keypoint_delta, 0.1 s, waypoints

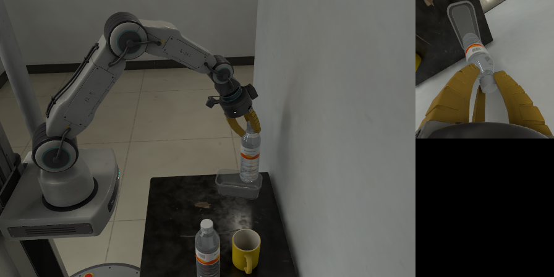R 118 655 943, 40 90 15, 11 -21 97, 33. Camera 1695, -1 59 81, 100 2 0

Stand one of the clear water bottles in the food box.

R500511500504492531498505469
